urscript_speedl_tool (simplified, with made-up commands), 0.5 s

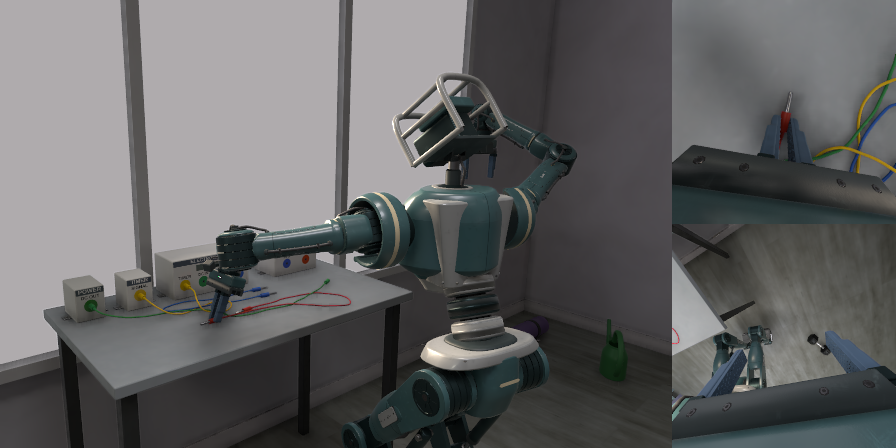R 494 197 1783, 0 100 0, 87 0 50, 110. L -313 545 1319, -26 93 -26, -71 0 71, 11. Base. Camera 562, 0 21 98, 100 -2 0

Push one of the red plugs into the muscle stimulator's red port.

right: speedl(in_tool([0.000, 0.000, 0.000, 0.00, 0.00, 0.00]), a=5)
right: rq_move(0)
left: speedl(in_tool([0.008, 0.003, -0.035, -0.02, 0.00, 0.05]), a=5)
left: rq_move(255)
set_base([0.000, 0.000, 0.000])
